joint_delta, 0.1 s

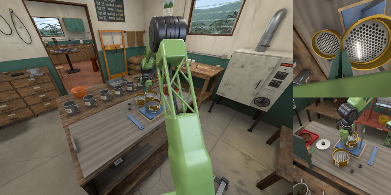R joints -2 35 93 0 51 -119, 884 35 173, 1 0 -100, -86 -51 -1, 4. Torso joints 619. Base. Head -10 33. Camera 28 179 681, 83 -15 -54, -18 -98 0

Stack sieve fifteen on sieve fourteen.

R511489552497465491496 B500500500
